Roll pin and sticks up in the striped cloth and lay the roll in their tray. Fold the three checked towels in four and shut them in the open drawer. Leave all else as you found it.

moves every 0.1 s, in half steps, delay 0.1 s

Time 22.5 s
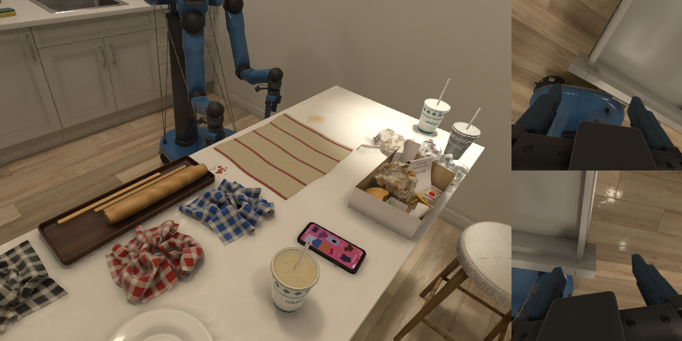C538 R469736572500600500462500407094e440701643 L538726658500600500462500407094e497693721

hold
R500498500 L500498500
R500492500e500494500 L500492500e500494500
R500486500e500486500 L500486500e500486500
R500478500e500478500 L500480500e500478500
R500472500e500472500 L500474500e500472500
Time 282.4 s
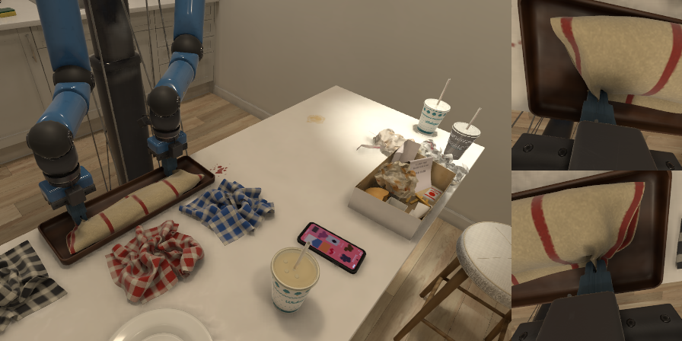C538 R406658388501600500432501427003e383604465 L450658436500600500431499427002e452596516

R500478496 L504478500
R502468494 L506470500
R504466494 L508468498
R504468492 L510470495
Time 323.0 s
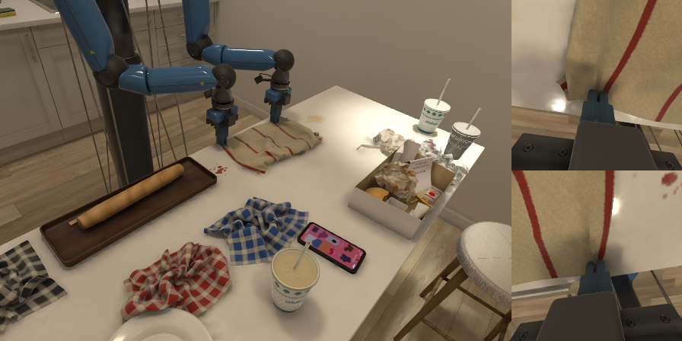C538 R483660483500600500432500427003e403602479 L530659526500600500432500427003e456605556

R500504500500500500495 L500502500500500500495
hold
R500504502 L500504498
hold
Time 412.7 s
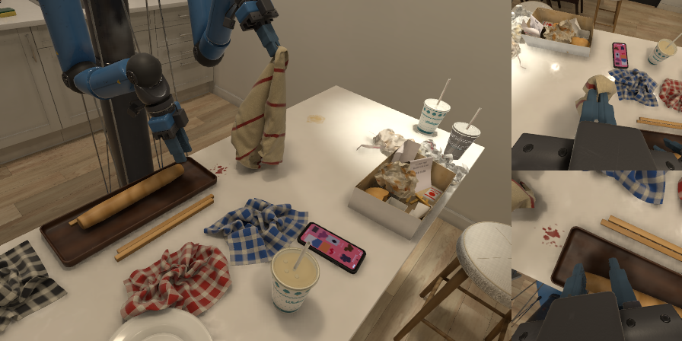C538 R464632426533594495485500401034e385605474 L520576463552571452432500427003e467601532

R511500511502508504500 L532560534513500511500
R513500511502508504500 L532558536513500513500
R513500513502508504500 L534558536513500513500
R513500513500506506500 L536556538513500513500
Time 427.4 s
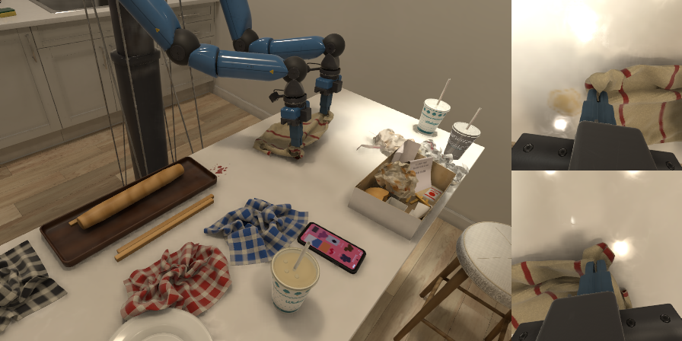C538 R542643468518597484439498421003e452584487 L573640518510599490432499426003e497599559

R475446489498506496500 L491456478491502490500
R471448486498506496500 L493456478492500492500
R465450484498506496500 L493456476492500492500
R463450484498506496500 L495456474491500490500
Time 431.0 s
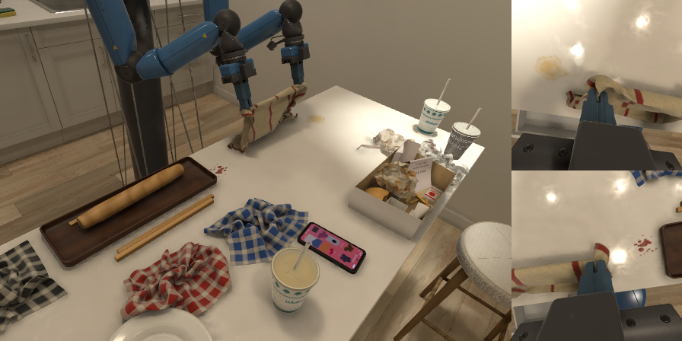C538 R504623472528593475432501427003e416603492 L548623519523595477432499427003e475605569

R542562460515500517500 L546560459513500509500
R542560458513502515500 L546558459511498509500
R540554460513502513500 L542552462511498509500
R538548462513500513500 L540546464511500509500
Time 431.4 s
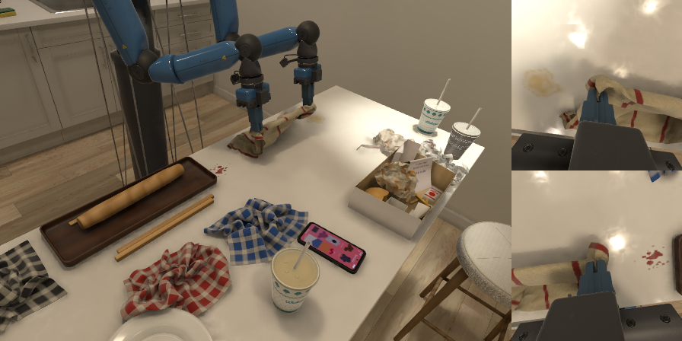C538 R513636463517597485432500427003e427599487 L558636510515598485432499427003e485603561

R538542462509500510500 L540542464506500506500
R538538462 L540538464502500502500
R538536462 L540536466
R538536462500500502500 L540534466502500500500
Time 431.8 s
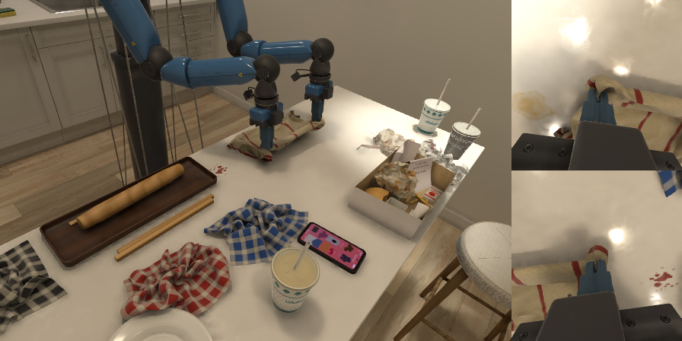C538 R522644455512599489432500427003e437594482 L566644503512599488432499427003e494599554

R538534462 L540532464
R538530462502500502500 L542530462502500500500
R538528462 L542528464
R538524462 L540524464502500500500
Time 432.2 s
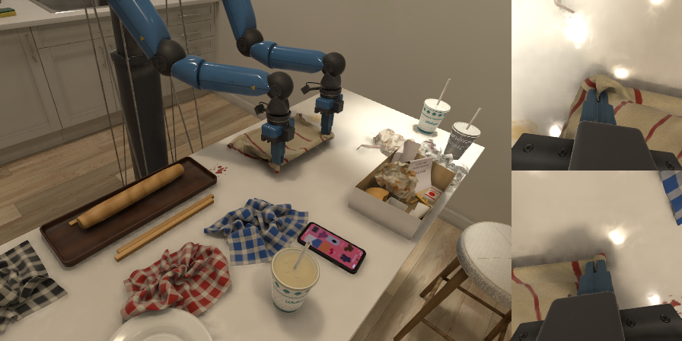C538 R530651447511599490432500427003e448586477 L575651494511599489432499427003e504594547

R530518468 L535518472
R521512477 L525510481500500500500
R509506487 L512504491
R502500496
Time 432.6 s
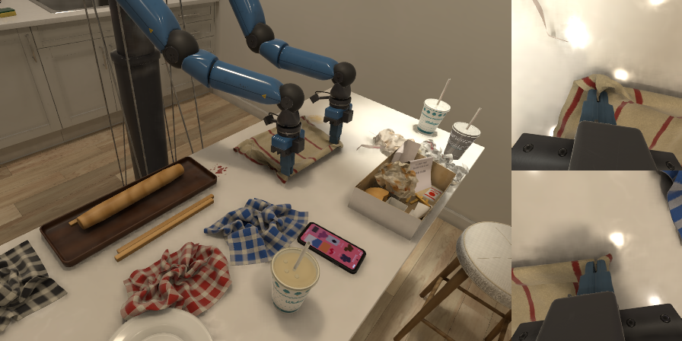C538 R536654442511599490432500427003e455579473 L580654489510599490432499427003e510589542

hold
hold
L502500500
R498502498502500502500 L502502500502498500514
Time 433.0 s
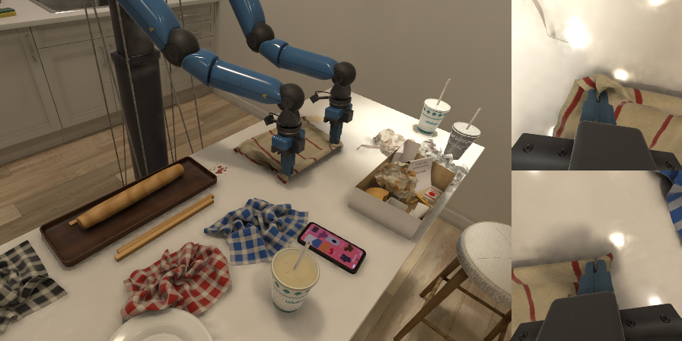C538 R535654442511599490432500427003e455579473 L580654490510599490432499427003e510589542

L504508500500498500509
L506514502500500500537
L510514505
L515512509
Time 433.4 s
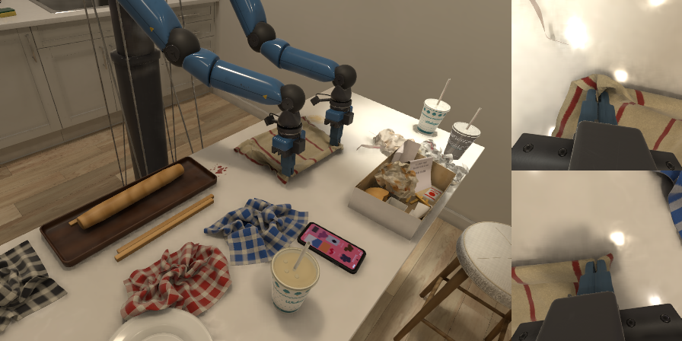C538 R535654442511599491432501426003e455578473 L582656490510599490432499427012e511588542

L517510511
L523504515
L537498524
L544494530
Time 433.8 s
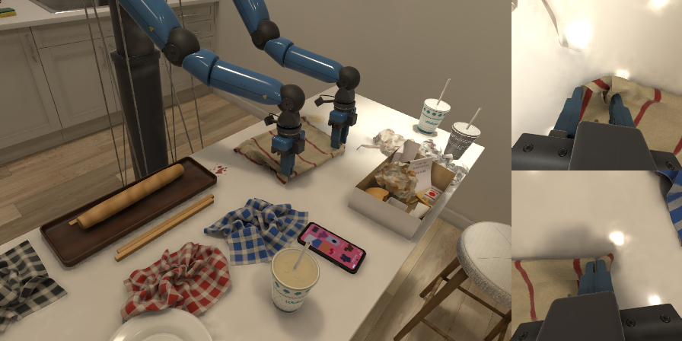C538 R535654442510599491432500427003e455578473 L587658494510599490432499427040e515585542

L529486522
R500498500 L511474513
L490452509
L474438507
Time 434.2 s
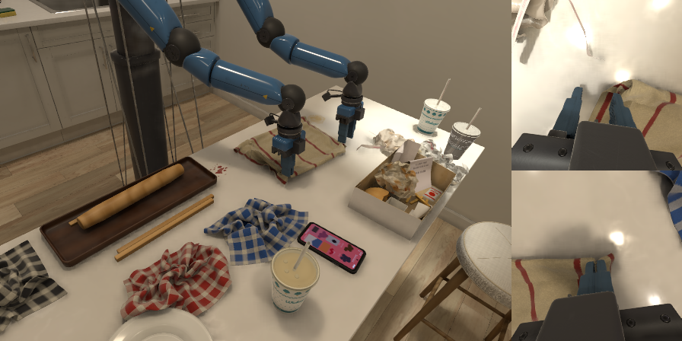C538 R536654442510599491432500427003e455578473 L591652497510599490432499427040e516585544

L464442508
L460454508
L458470506502500502500
L458482506
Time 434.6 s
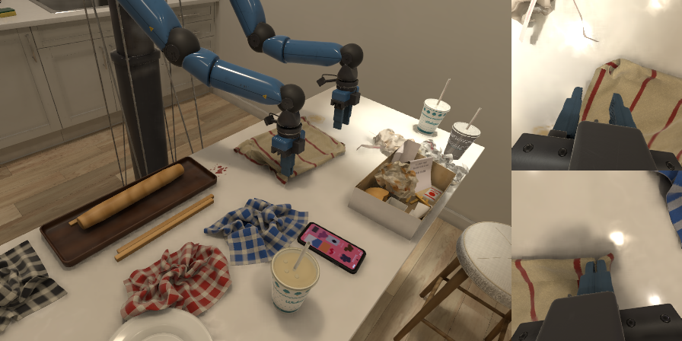C538 R535654442510599491432500427003e455578473 L582641499510599490432500427040e509591547

L456486506502500502500
L452486507
L448488507502500502500
L444488507502500504500
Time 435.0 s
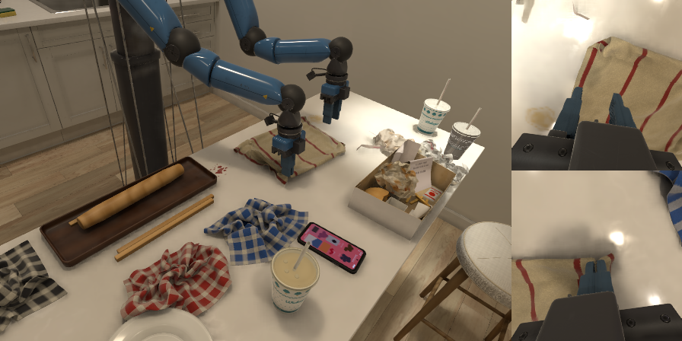C538 R535654442510599491432500427003e456578473 L572638500509599491432500427040e502595550

L442490505
L438492505502500502500
L436492507502500502500
L432492506502500504500
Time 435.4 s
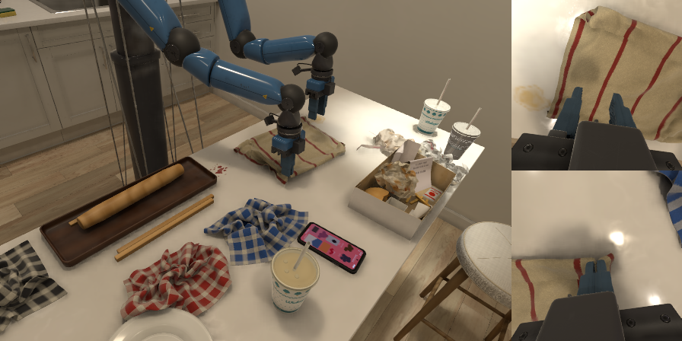C538 R535654442510599491432500427003e456578473 L559636502508599493432500426040e493599553

L428494506
L424496506502500502500
L420498506502500502500
L422498506
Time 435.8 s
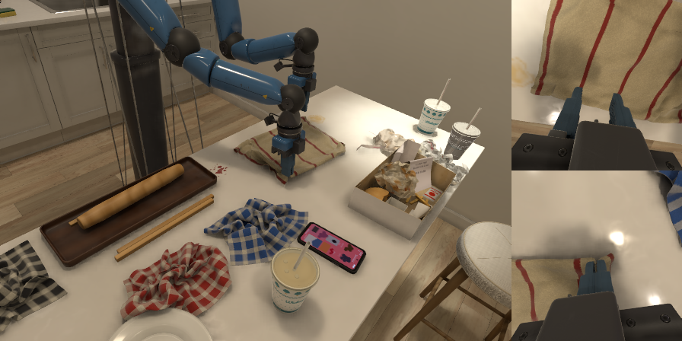C538 R535654442510599491432500427003e456578473 L542635503507600494432500426040e483603558

L434498506502500504500
L452500505
L476500501
L494500500
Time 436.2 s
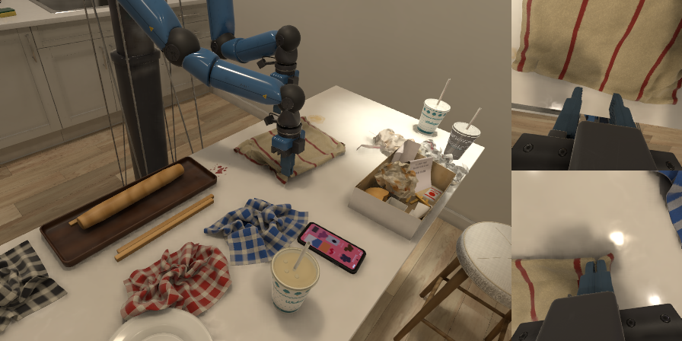C538 R535654442510599491432500427003e456578473 L531635504505600495432500426040e478604561

hold
hold
R500498500 L502508492500500500540
R502494498500500498500 L503518482500500502540
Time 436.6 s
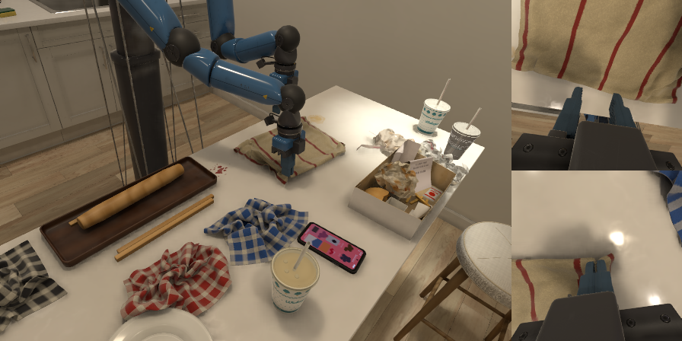C538 R535654442510599491432500427003e456578473 L532636503505600495432500426040e478604561

R504492496500500496500 L505528474502500504540
R504492496500500496500 L506536470504500504540
R504492496500500496500 L506540470504500504539
R506492494 L506538472
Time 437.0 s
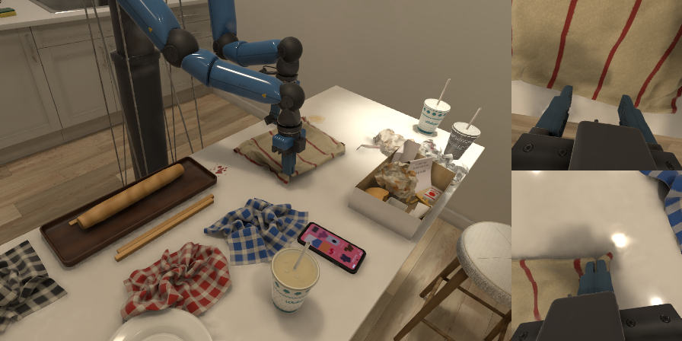C538 R536652441513599491432502427003e454579473 L533643497502600498432500426080e481603557

R506490494500500496500 L505534478502500502500
R506490494 L505532482502500504500
R504494496500500496500 L505532486
R506494494502500496500 L505532486
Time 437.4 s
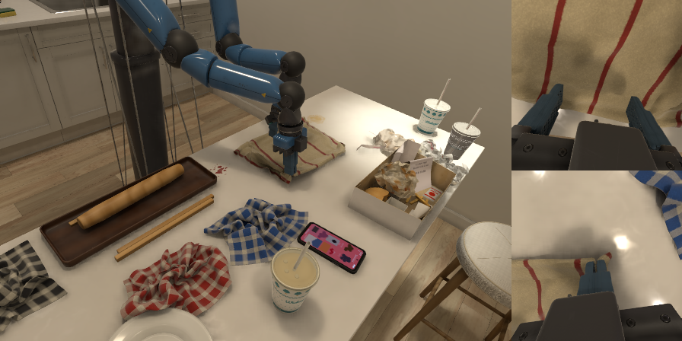C538 R538651440516598491432504427003e454579472 L534651492500600499432499426090e483602554

R506496494502498496500 L503532488
R506494492502498496500 L502528492
R504496494 L502522496
R504496496500500498500 L500514498
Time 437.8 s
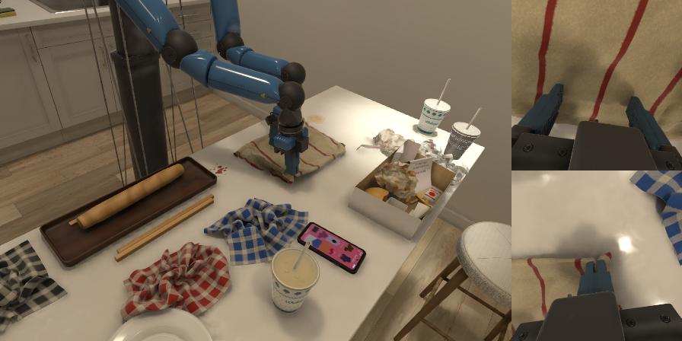C538 R539650438518598492433507426003e454579471 L535658490500600499432499426090e484601552

L500508500
L500502500
hold
hold
hold
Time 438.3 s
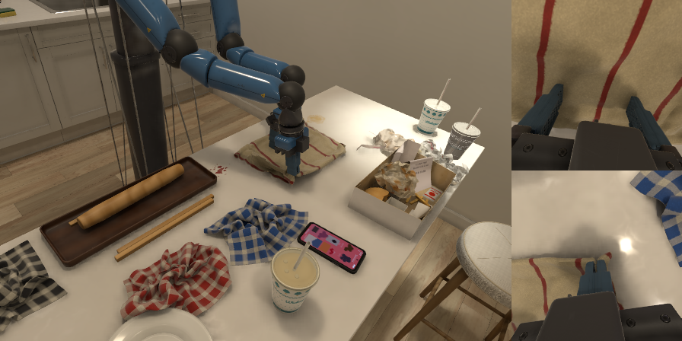C538 R539650438519598492433507426003e454579471 L535659490500600499432499426090e484601552

L500502500
hold
L500502500
hold
L498502500
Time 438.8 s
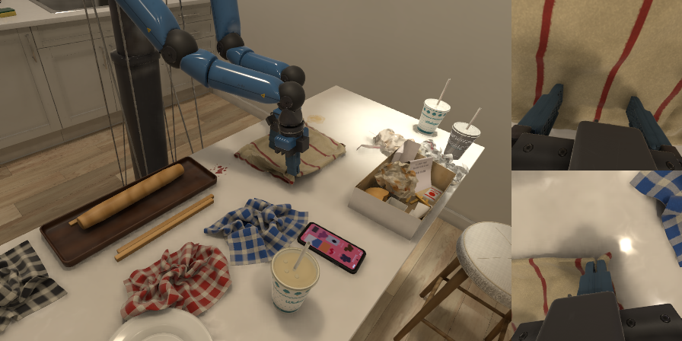C538 R539650438519598492433507426003e454579471 L535659490500600499432499426090e484601552

hold
hold
hold
R502500498
R506500494500500498500 L500502500
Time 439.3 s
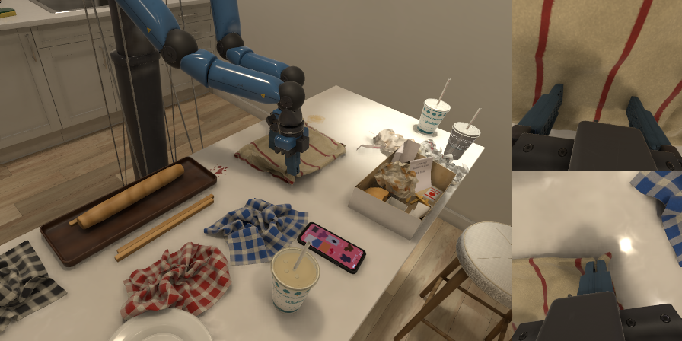C538 R539650438519598492433507426003e455579471 L535659490500600499432499426090e484601552

R508498492500500496500 L500504500
R508500492500500496500
R508500492498500496500
R507500490498500496500
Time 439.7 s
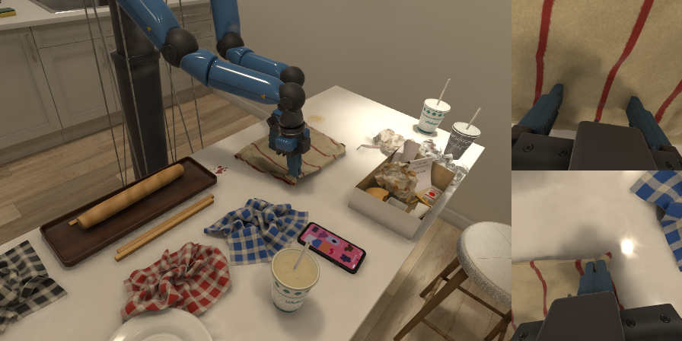C538 R540650436521597492433508426003e455578470 L535659490500600499432500426090e484601552

R509502489500500496500
R510502491500500496500
R510502491498500496500
R507502490498500496500
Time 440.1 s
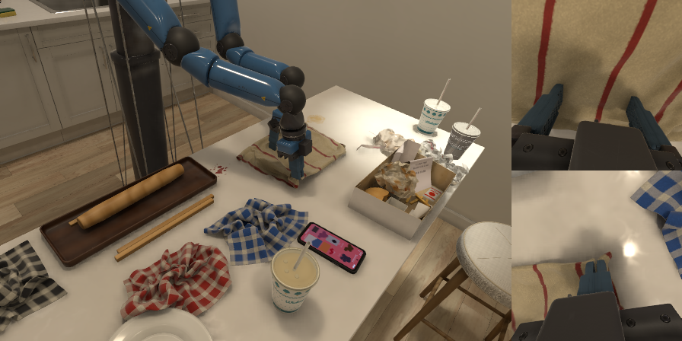C538 R542650434524597491434509426003e456576469 L535659490500600499432500426090e484601552

R507502490498498496500 L500504502
R508504492500498494500
R508504492500500494500
R508506492
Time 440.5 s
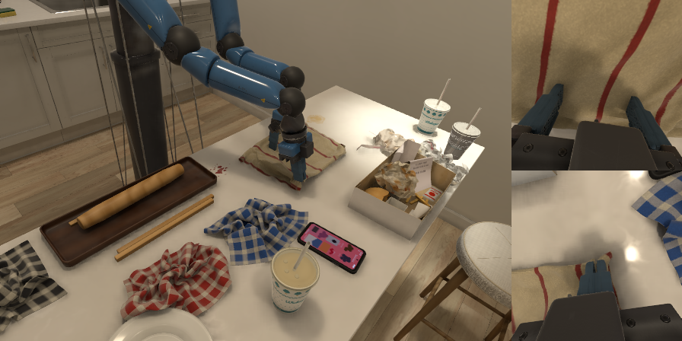C538 R544651432528596490435511425003e456576468 L535659490500600499432500426090e484601552

R510506493498500496500
R510504493 L500506500
R506506494500500496500
R506508494500500496500
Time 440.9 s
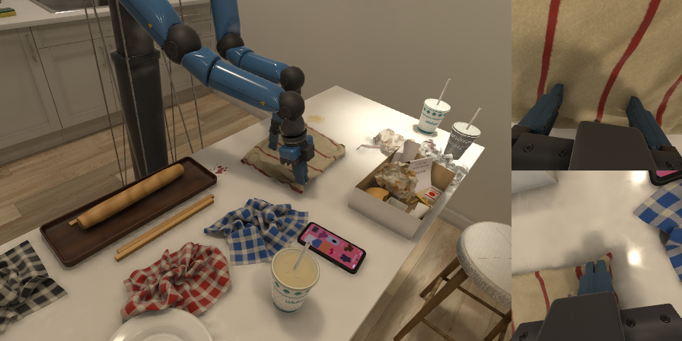C538 R546652431530595490435512425003e458574467 L535659490500600499433500426090e484601552

R506510496498498496500
R506504496
R504502498500500498500
hold
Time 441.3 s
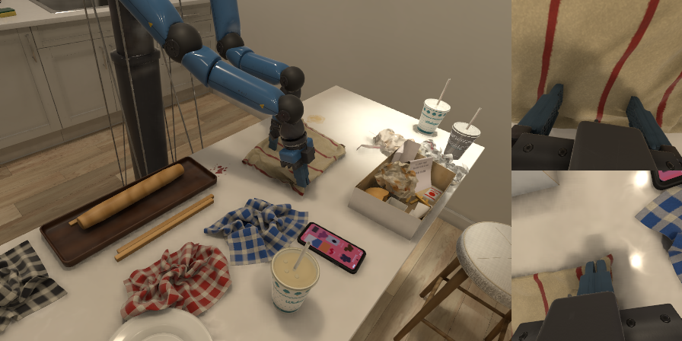C538 R546654430532594489436513424003e458573466 L535659490500600499433500426090e484601552

hold
R492502506500500502497
R483506515500502506500
R475510521500502508500 L498504502
